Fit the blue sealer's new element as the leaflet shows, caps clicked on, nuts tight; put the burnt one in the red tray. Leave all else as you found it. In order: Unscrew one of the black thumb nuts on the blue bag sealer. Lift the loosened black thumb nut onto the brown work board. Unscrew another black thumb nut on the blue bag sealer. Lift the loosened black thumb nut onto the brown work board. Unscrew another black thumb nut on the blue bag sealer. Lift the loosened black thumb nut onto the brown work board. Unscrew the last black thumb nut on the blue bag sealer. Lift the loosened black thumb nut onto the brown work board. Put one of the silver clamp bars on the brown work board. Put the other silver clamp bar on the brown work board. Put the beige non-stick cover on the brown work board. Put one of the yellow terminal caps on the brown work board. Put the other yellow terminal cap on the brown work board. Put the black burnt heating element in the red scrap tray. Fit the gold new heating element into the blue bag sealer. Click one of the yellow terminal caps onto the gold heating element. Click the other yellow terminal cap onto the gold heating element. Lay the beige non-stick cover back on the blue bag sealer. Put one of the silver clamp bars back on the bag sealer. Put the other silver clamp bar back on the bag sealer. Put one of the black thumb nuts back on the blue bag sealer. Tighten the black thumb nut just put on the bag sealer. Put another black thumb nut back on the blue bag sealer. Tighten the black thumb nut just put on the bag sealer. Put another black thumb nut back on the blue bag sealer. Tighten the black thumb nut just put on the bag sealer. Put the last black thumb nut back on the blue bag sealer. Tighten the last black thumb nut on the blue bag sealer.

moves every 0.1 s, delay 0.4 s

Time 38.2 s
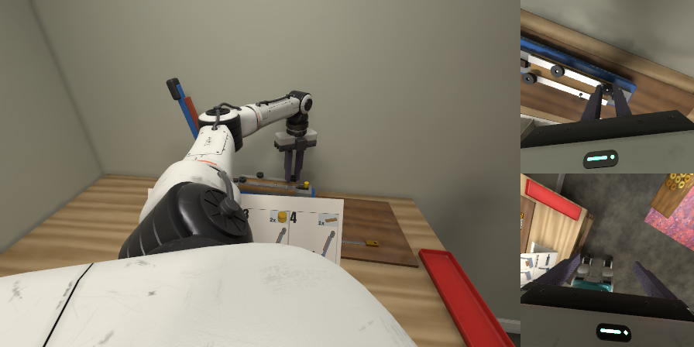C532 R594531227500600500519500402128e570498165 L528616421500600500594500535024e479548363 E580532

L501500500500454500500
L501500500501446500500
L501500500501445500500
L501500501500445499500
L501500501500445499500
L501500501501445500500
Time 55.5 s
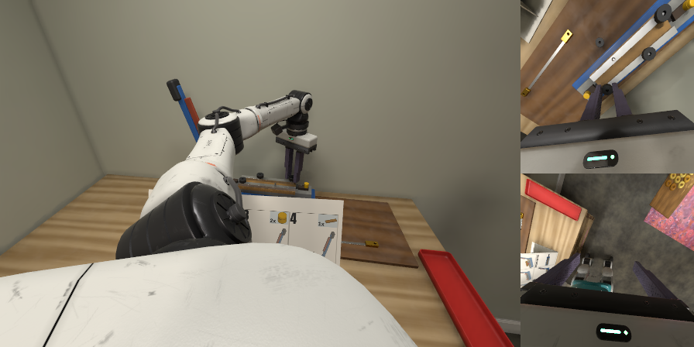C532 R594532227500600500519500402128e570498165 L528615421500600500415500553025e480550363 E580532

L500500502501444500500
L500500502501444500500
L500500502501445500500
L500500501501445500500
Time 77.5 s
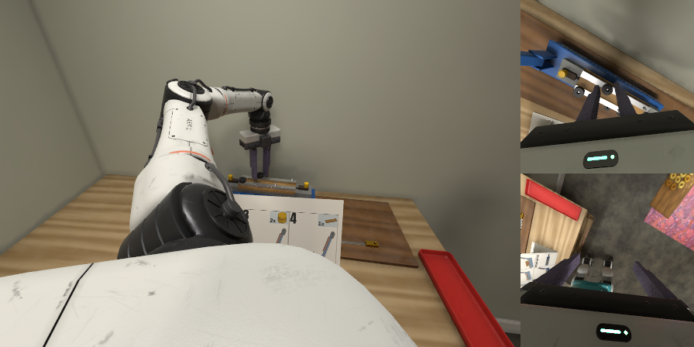C532 R594532227500600500519500402128e570498165 L499616426500600500588500548034e464535360 E580532

L500500500500456500500
L500500500500447500500
L500500500500446500500
L500500500500446500500
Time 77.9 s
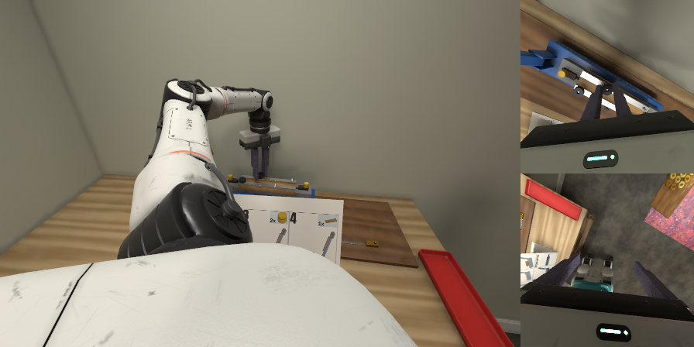C532 R594532227500600500519500402128e570498165 L499616426500600500587500550025e464535360 E580532

L500500500500445500500
L500500500500445500500
L500500500500445500500
L500500501501445500500
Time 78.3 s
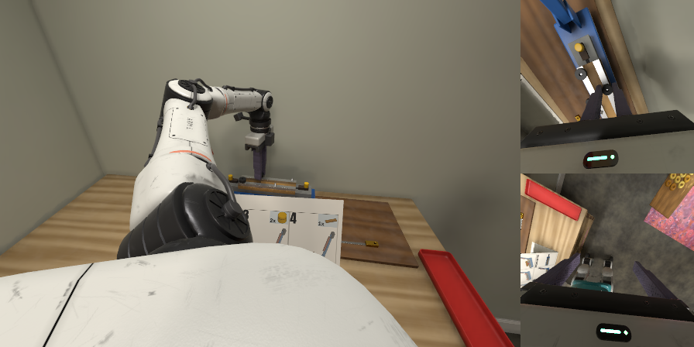C532 R594532227500600500519500402128e570498165 L499616426500600500530500595025e465535360 E580532

L500500501501446500500
L500500501501446500500
L500500501501445500500
L500500501501445500500
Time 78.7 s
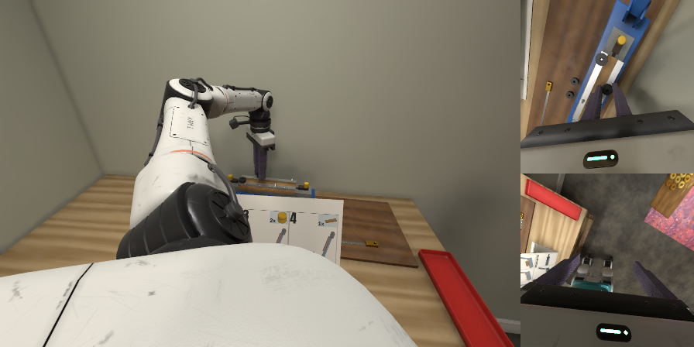C532 R594532227500600500519500402128e570498165 L499616426500600500449500586025e465534360 E580532

L500500501500446500500
L500500501500446500500
L500500501501445500500
L499500501501445500500
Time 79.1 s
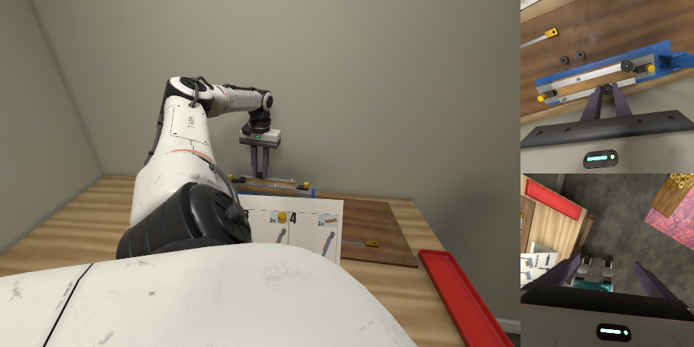C532 R594532227500600500519500402128e570498165 L499616426500600500402500520025e465533360 E580532

L499500501500445500500
L499500501500445500500
L499500501500450500510e502495499
L499500501501469500500
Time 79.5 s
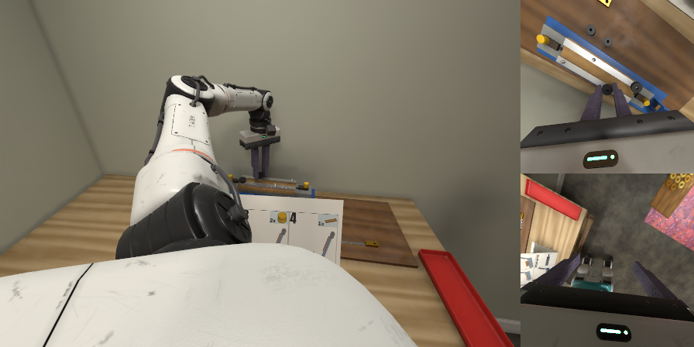C532 R594532227500600500519500402128e570498165 L499616426500600500426500432025e466532360 E580532

L499500500501489500500
hold
L500500500500504500500
L501500500500524500500
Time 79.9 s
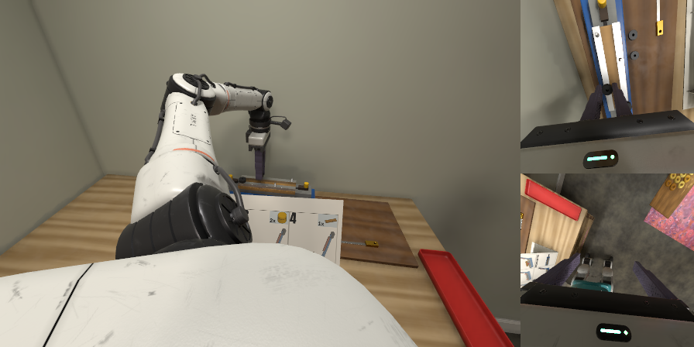C532 R594532227500600500519500402128e570498165 L499616426500600500488500401025e466532360 E580532

L501500500499544500500
L500500500500553501500
L500500500500555500500
L499500500500555500500
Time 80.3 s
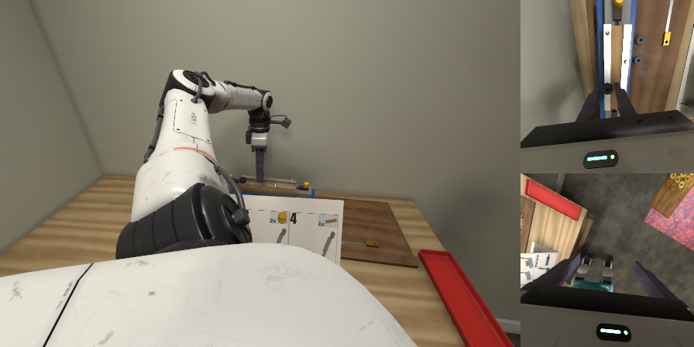C532 R594532227500600500519500402128e570498165 L499616426500600501496501400035e466531360 E580532

L500501500500554500500
L500500500500554501500
L500500499500555501500
L500500500500555500500
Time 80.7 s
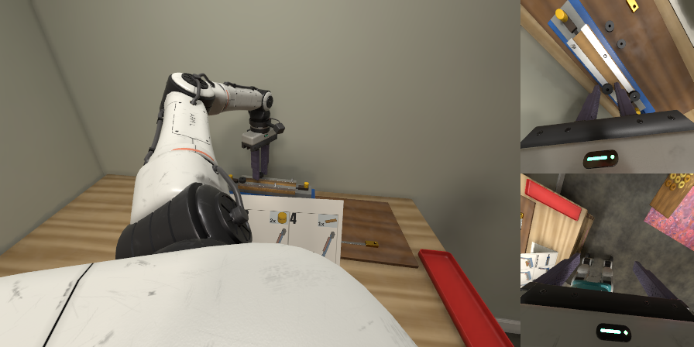C532 R594532227500600500519500402128e570498165 L499615426500600500429500430035e466532360 E580532

L500500500500554500500
L500500500500554500500
L500500500500554500500
L500500500500555501500
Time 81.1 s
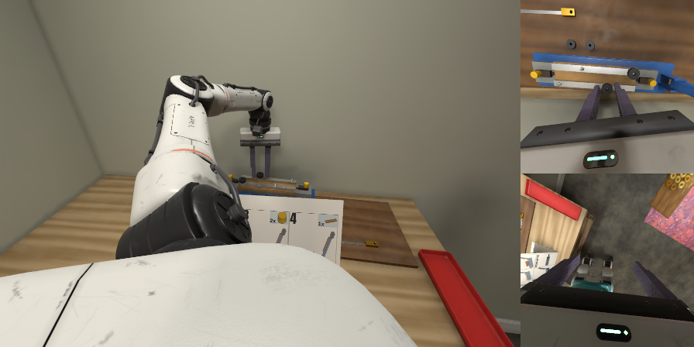C532 R594532227500600500519500402128e570498165 L499616426500600500400500506035e465533360 E580532

L500500500500555501500
L500500500500554500500
L500500500500554500500
L500500500500555500500
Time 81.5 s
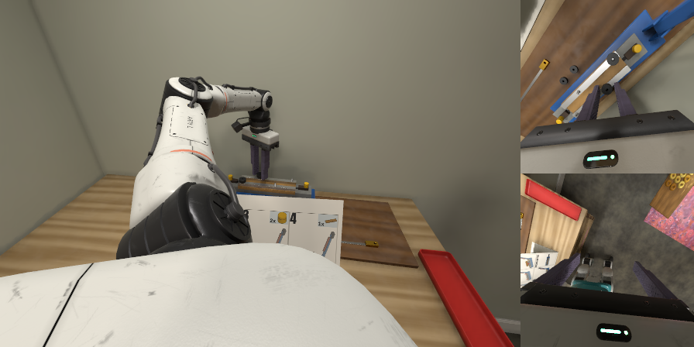C532 R594532227500600500519500402128e570498165 L499616426500600500437500578035e465534360 E580532

L500500500500555500500
L500500500500554500500
L500500500500550500479
L500500500500531500500
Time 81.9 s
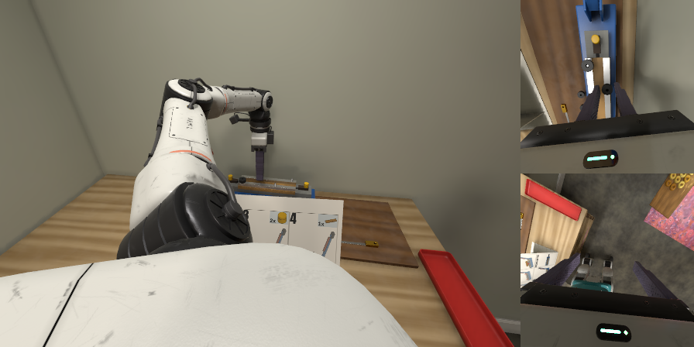C532 R594532227500600500519500402128e570498165 L499615426500600500516500599035e465534360 E580532

L500500500500511500500
hold
hold
hold
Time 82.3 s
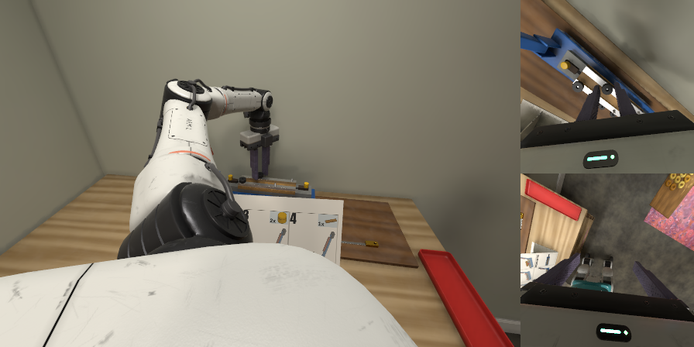C532 R594532227500600500519500402128e570498165 L499615426500600500583500556035e464535360 E580532

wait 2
L500500500500477500500
L500500500500453500500
L500500500500446500500
L500500500500446500500
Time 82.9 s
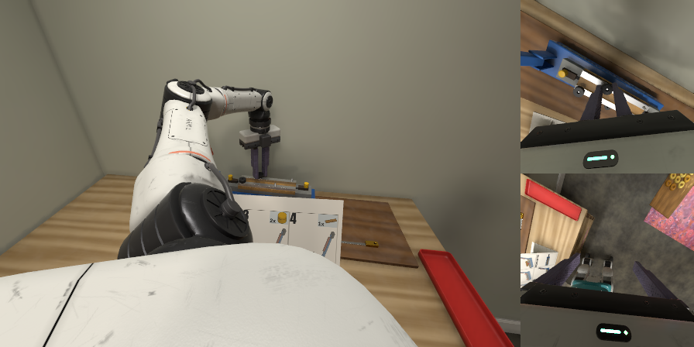C532 R594532227500600500519500402128e570498165 L499615426500600500588500548025e464535360 E580532

L500500500500445500500
L500500500500445500500
L500500500500446500500
L500500500500446500500
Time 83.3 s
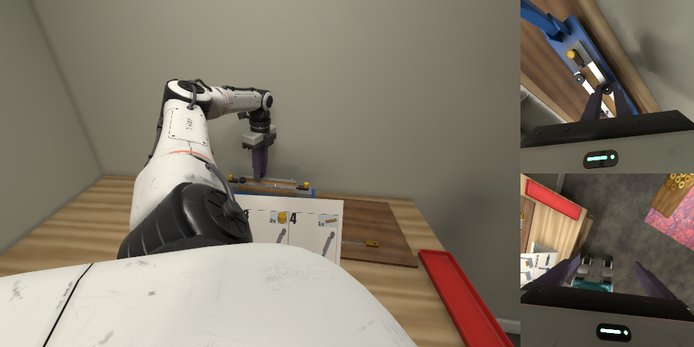C532 R594532227500600500519500402128e570498165 L499615426500600500549500587025e465535360 E580532

L500500500500445500500
L500500500500445500500
L500500501500446500500
L500500501500446500500
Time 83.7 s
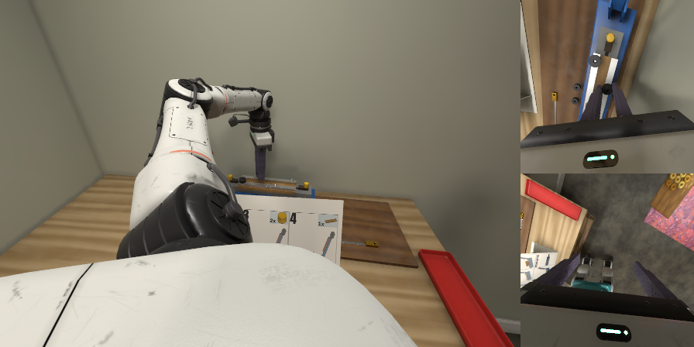C532 R594532227500600500519500402128e570498165 L499615426500600500459500591025e465534360 E580532

L500500501500445500500
L500500501500445500500
L500500501500445500500
L500500501500445500500
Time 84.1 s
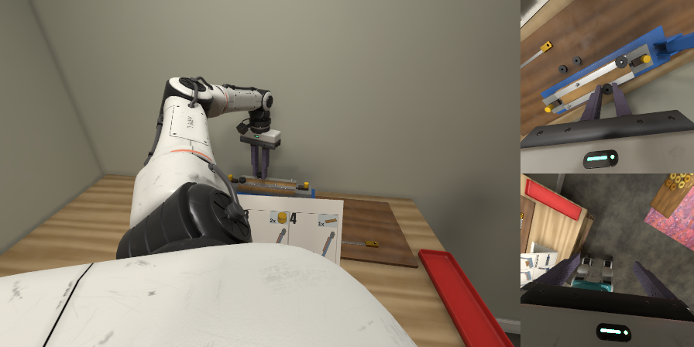C532 R594532227500600500519500402128e570498165 L499615426500600500405500530025e465533360 E580532

L500500501500446500500
L499500500500446500500
L499500500500445500500e502493499
L500500500500449500510
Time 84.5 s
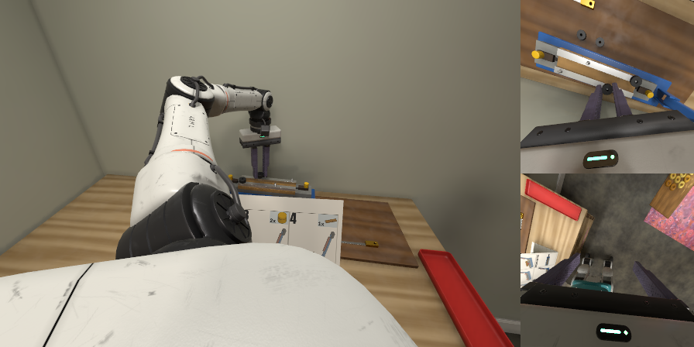C532 R594532227500600500519500402128e570498165 L499615426500600500414500449025e466533360 E580532

L500500500500469500500
L500500500500489500500
hold
L500500500500504500500
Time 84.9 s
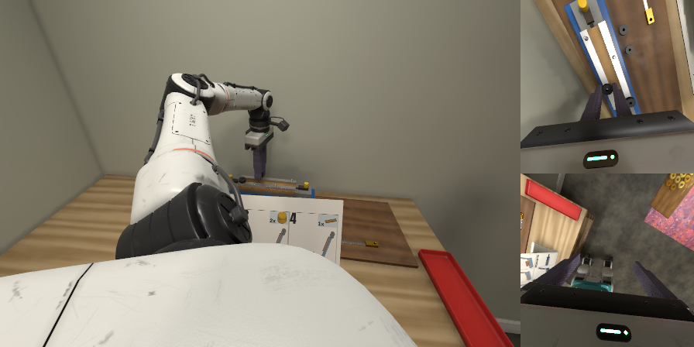C532 R594532227500600500519500402128e570498165 L499615426500600500480500402025e466531360 E580532

L500500500500524500500
L500500500500544500500
L500500500500553500500
L500501500500555500500
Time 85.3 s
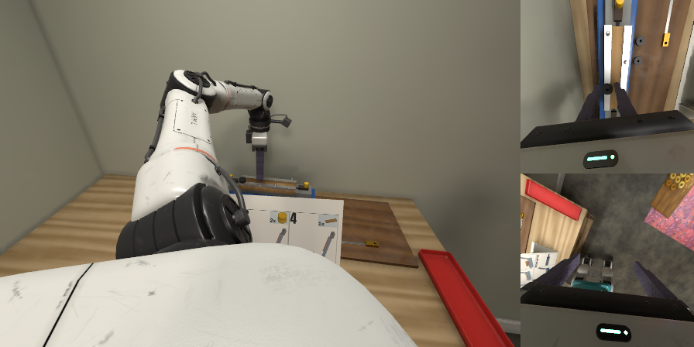C532 R594532227500600500519500402128e570498165 L499615426500600500497500400035e466531360 E580532

L500501500500555500500
L500500500500554500500
L500500500500554501500
L500500500500555501500
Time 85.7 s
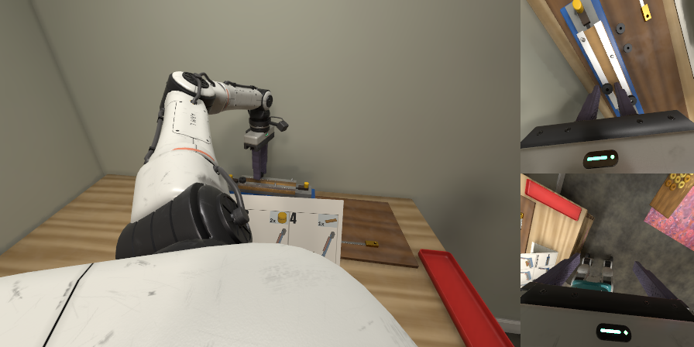C532 R594532227500600500519500402128e570498165 L499615426500600500445500416035e466531360 E580532

L500500500500555500500
L499500500500554500500
L500500500500554500500
L500500500500554500500
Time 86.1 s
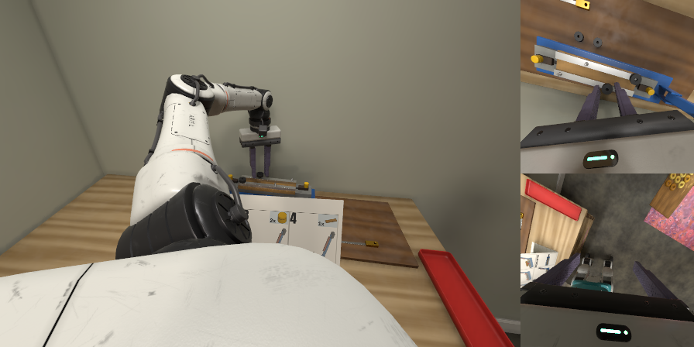C532 R594532227500600500519500402128e570498165 L499615426500600500401500485035e466533360 E580532

L500500500500555500500
L500500500500555500500
L500500500500554500500
L500500500500554500500
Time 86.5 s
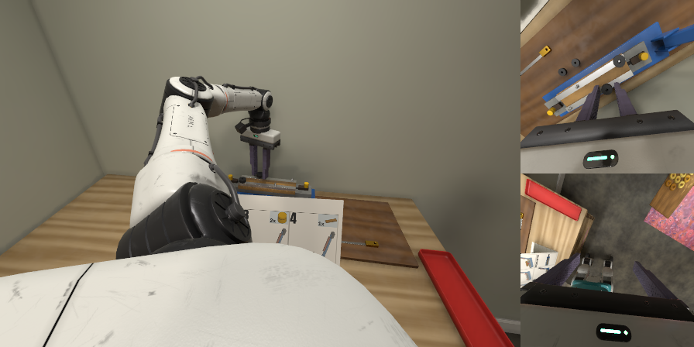C532 R594532227500600500519500402128e570498165 L499615426500600500423500563035e465533360 E580532

L500500500500555500500
L500500500501555500500
L500500500501554500500
L500500500500550500478
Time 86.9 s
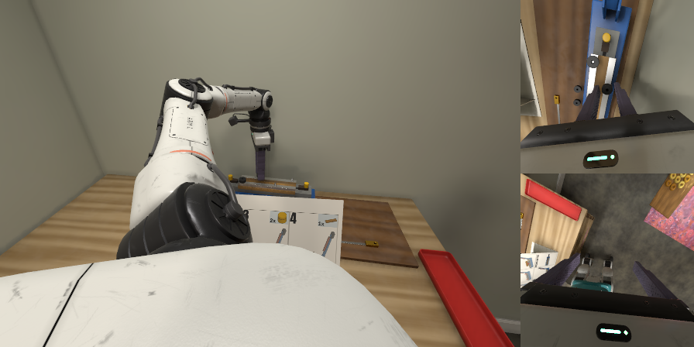C532 R594532227500600500519500402128e570498165 L499615426500600500495500600035e465534360 E580532

L500500500500531500500
L500500500500511500500
hold
hold
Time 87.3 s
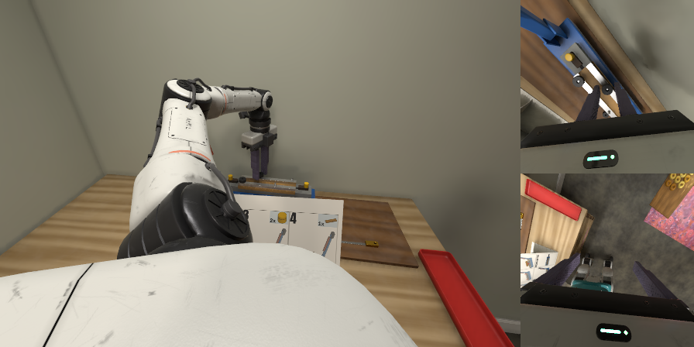C532 R594532227500600500519500402128e570498165 L499615426500600500571500570035e464534360 E580532

hold
hold
hold
L500500500500477501500
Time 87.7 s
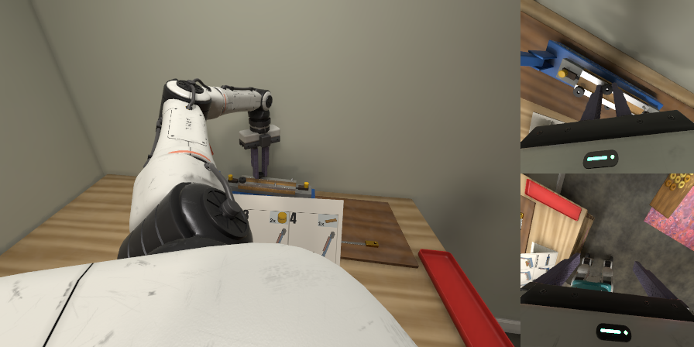C532 R594532227500600500519500402128e570498165 L499615426501600500588499548024e464535360 E580532

L500500500500453501500
L500500500500446500500
L500500500500446500500
L500500500500445500500
L500500500500445500500
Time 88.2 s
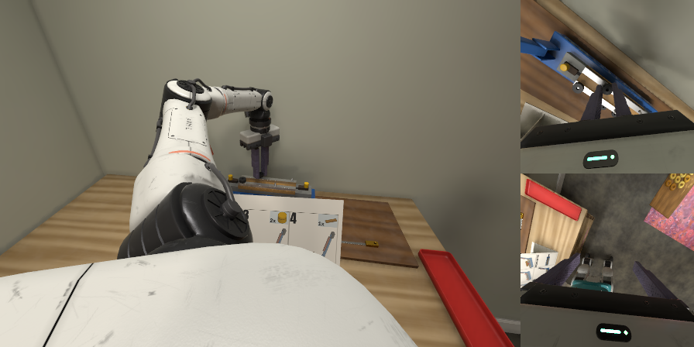C532 R594532227500600500519500402128e570498165 L499615426500600500566500575024e464535360 E580532

L500500500500446500500
L500500500500446500500
L500500500500445500500
L500500500501445500500
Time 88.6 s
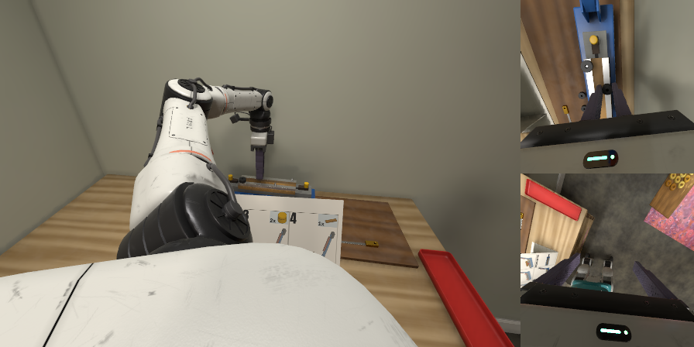C532 R594532227500600500519500402128e570498165 L499615426500600500499500600024e465534360 E580532

L500500501501445500500
L500500501500446500500
L500500500500446500500
L500500500500445500500
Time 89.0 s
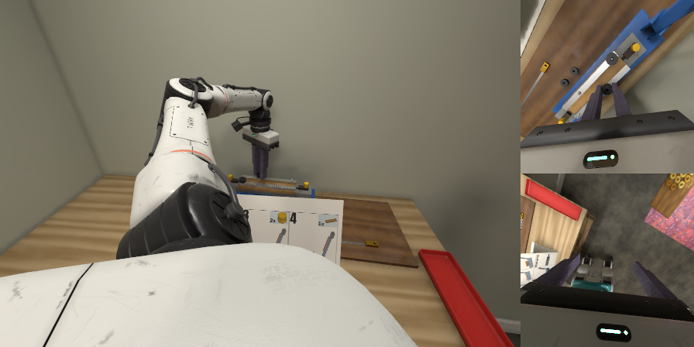C532 R594532227500600500519500402128e570498165 L499615426500600500425500566024e465534360 E580532

L500500500500445499500
L500500500500446499500
L499499500500446500500
L500499500500445500500
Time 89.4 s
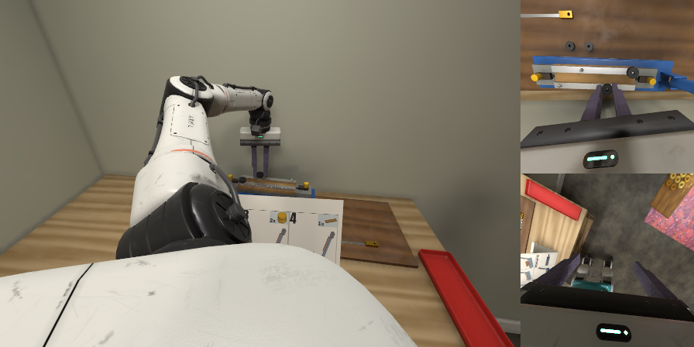C532 R594532227500600500519500402128e570498165 L499615426499600500401499489024e465533360 E580532

L500499500500445500500
L500498500500450500500
L500497500500469500500e502494499
L500497500500489500500
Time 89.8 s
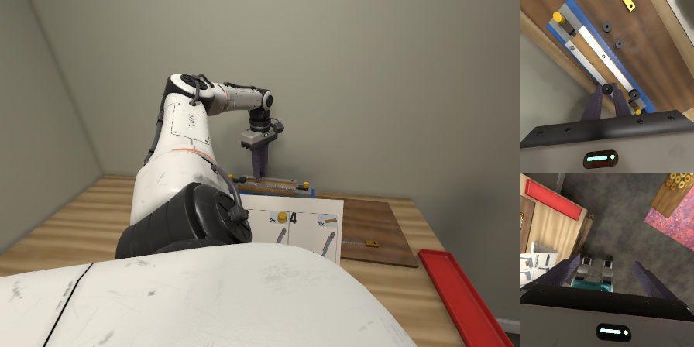C532 R594532227500600500519500402128e570498165 L499615426500600500442500418024e465532360 E580532

hold
hold
hold
L500491500500506500500
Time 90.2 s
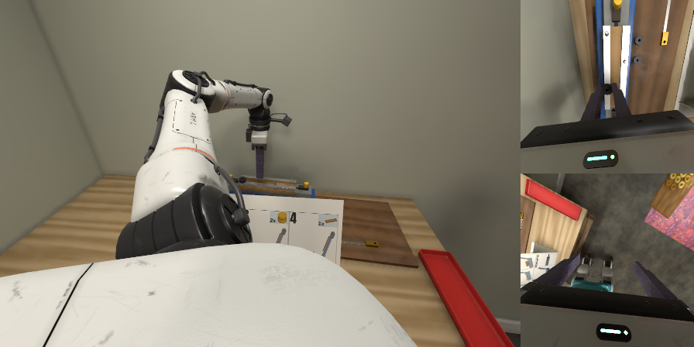C532 R594532227500600500519500402128e570498165 L499614426500600500498500400024e466531360 E580532

L499482497500513500500
L497483483500526500500
L495491469500539500500
L493505461500547500500
L493520459499550500500
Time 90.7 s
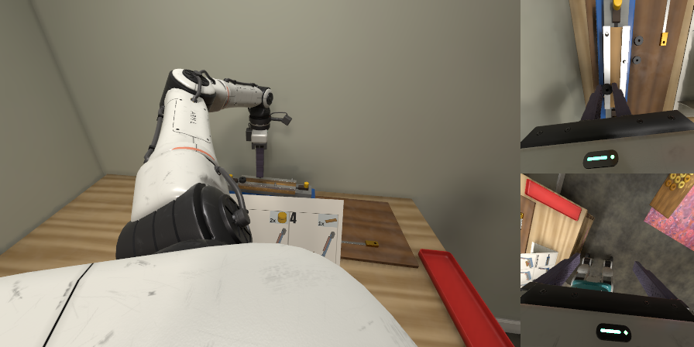C532 R594532227500600500519500402128e570498165 L499612426500600500494500400024e466530360 E580532

L494533466498550500500
L496540475499550500500
L498544485500550501500
L499544493500547501500
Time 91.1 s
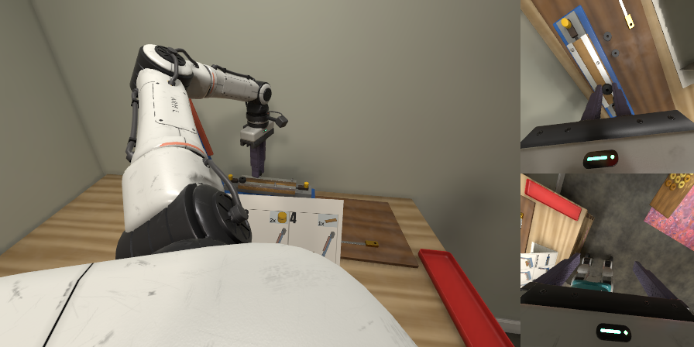C532 R594532227500600500519500402128e570498165 L497609414500600502443501418024e457520354 E580532

L500537498500539500500
L500528500500529500500
L500518501500516500500
L500511501500506500516
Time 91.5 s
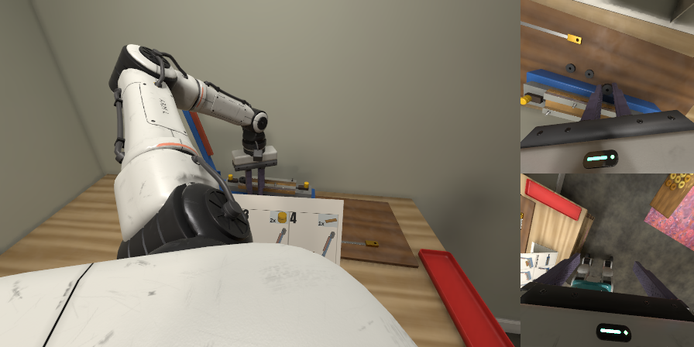C532 R594532227500600500519500402128e570498165 L495625403500600501402500481024e452522353 E580532

L499505500
hold
hold
hold
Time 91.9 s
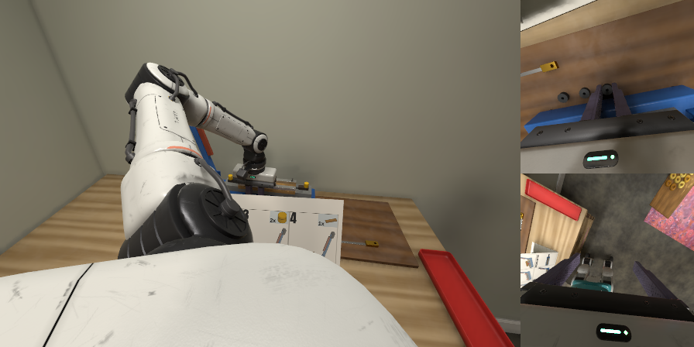C532 R594532227500600500519500402128e570498165 L496639402500600500403500525024e455528356 E580532

hold
hold
hold
hold
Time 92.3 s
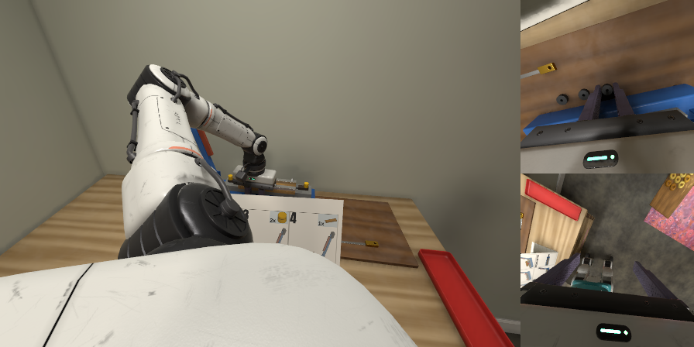C532 R594532227500600500519500402128e570498165 L495640402500600500404500527039e455528356 E580532

L500491500500504500500
L500483500500512500500
L500478500500527500500
L501476500500541500500
L501475500500548500500
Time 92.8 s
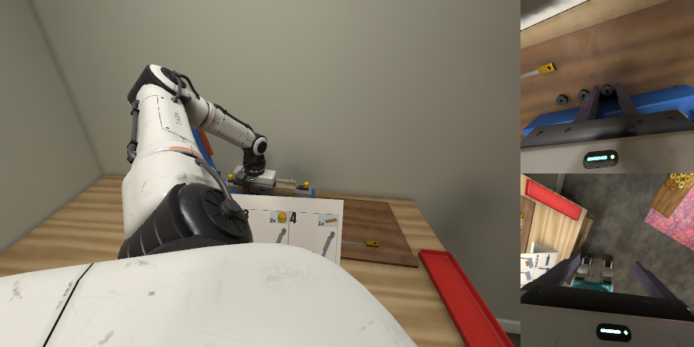C532 R594532227500600500519500402128e570498165 L495639402500600500404500529040e455528356 E580532

L500475500500551501500
L499474502500552500500
L497475504500552500500
L494477507500552500500
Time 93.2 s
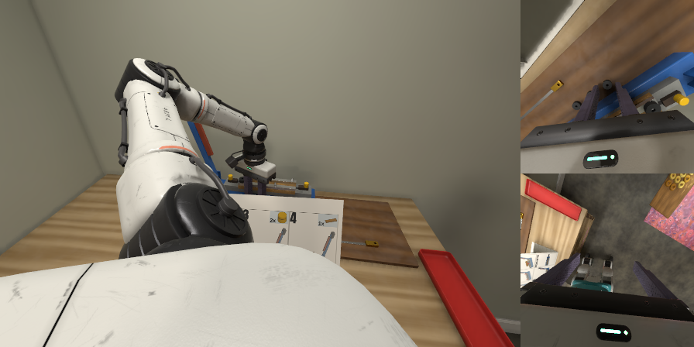C532 R594532227500600500519500402128e570498165 L495629402500600500427500568040e452526354 E580532

L493479510500552501500
L490482515500551501500
L488485517500551500500
L487488519500552500500
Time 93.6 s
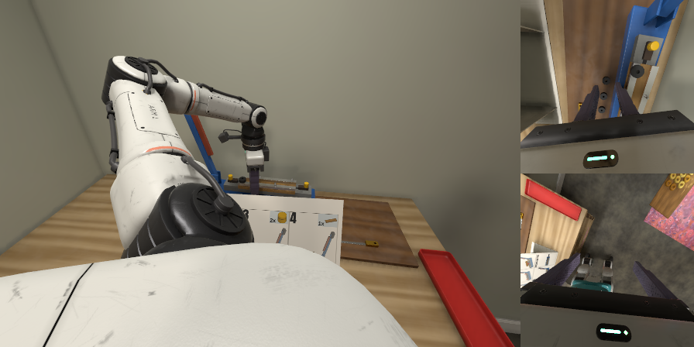C532 R594532227500600500519500402128e570498165 L494618403500600501498499600040e447524351 E580532

L486491519500552501500
L487494519500550501500
L489497518500546500500
L493503511500535500500
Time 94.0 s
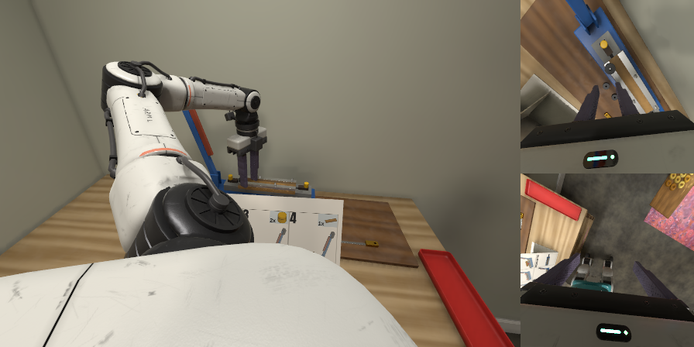C532 R594532227500600500519500402128e570498165 L489610411500600500576500565040e446527351 E580532

L496507504501523500500
L499505502501512500500
hold
L500500500
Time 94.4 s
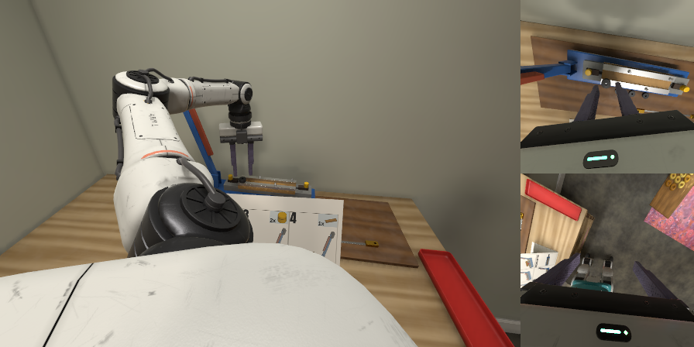C532 R594532227500600500519500402128e570498165 L484608418500600500600500508040e448530353 E580532

hold
hold
L500502500500504500500
L501504500500509500500
L501506500500512500500
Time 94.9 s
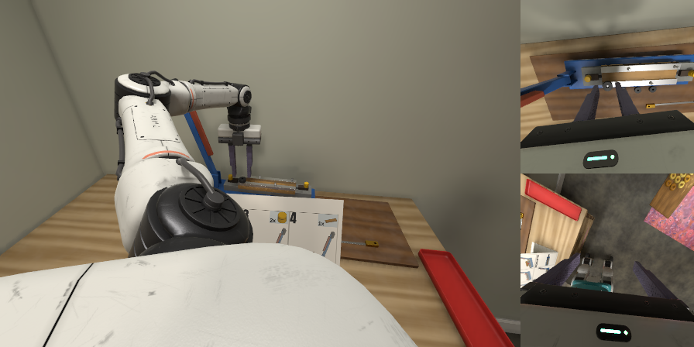C532 R594532227500600500519500402128e570498165 L484610418500600500600500493040e448531353 E580532

L501507501500512500500
L501511500500507500500
L500514500500502500500
L500509500
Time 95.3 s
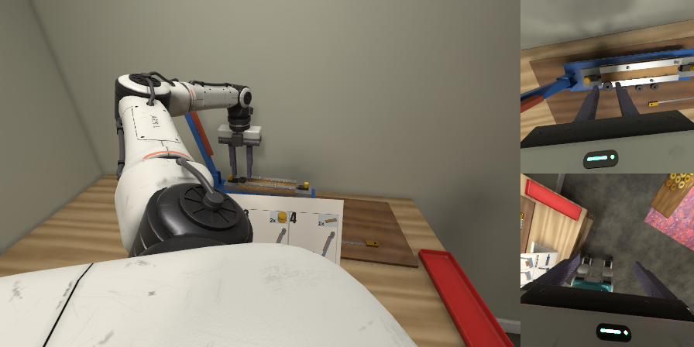C532 R594532227500600500519500402128e570498165 L484612418500600500598500481040e448531353 E580532

hold
hold
L499500500500500500474
hold
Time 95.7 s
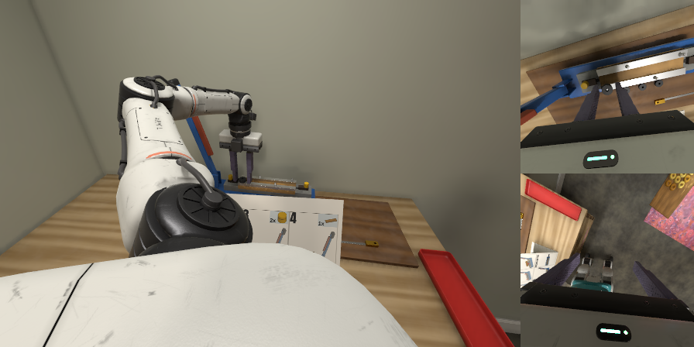C532 R594532227500600500519500402128e570498165 L484616418500600500597500475040e449532354 E580532

hold
hold
hold
hold
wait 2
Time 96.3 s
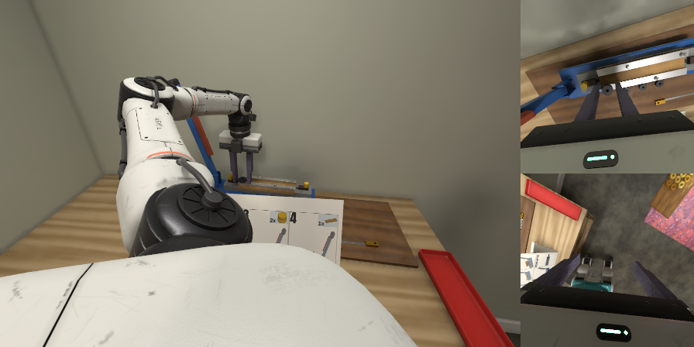C532 R594532227500600500519500402128e570498165 L484616418500600500597500475031e449532354 E580532

L500500500500475500500
L500500500500450500500
L500500500500443500500
L500499500500442500500
L500499500500442500500
L500499500500442500500
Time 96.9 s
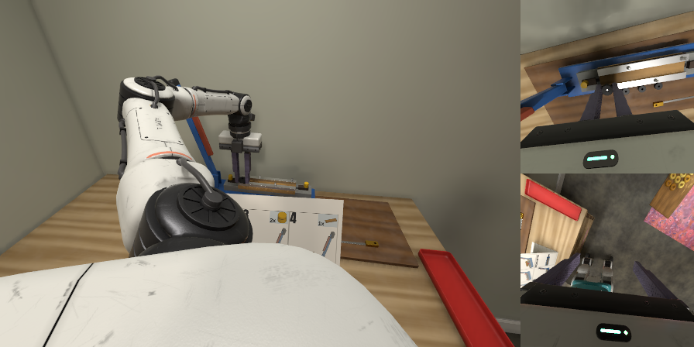C532 R594532227500600500519500402128e570498165 L484616418500600500599500490025e449532354 E580532

L500499500500441500500
L501499501500441500500
L501499501500442500500
L501499501500442500500
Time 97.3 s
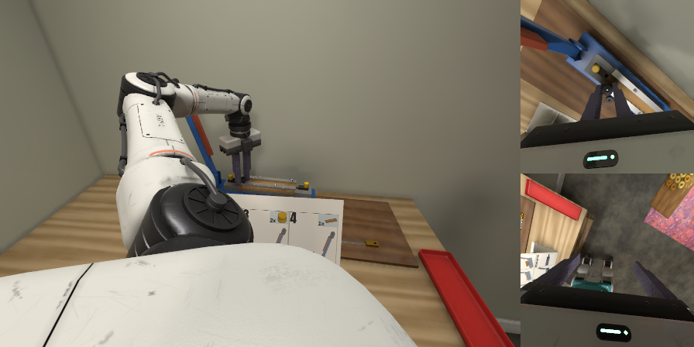C532 R594532227500600500519500402128e570498165 L484616418500600500571500571025e450530354 E580532

L501499501500442500500
L501499501500442500500
L501499501501442500500
L501499501501441500500
